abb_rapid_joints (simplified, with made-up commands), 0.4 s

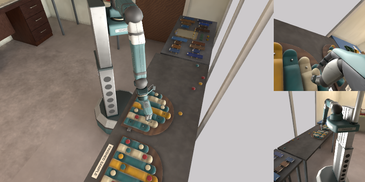R joints 91 75 82 -14 0, 70 -622 78, 0 1 -100, -1 -100 -1, 13, tips 15 27 124, 15 67 125, 7 44 71. Torso joints 864. Base. Camera -189 -1177 997, 21 64 -74, 96 -29 2
MoveAbsJ [90.5,75.1,82.1,-13.7,0.0], v10, fine, tool0;
g_MoveTo 13.1;
Set_thumb [15.2,27.2,124.3];
Set_index [15.2,66.9,125.2];
Set_middle [6.6,43.7,70.5];
Set_torso [864.2];
Set_base [0.0,0.0,0.0];

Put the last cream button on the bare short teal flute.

MoveAbsJ [93.5,80.4,72.6,-9.9,0.0], v150, fine, tool0;
g_MoveTo 9.4;
Set_thumb [15.2,30.0,123.9];
Set_index [15.5,65.4,125.5];
Set_middle [6.5,43.7,70.4];
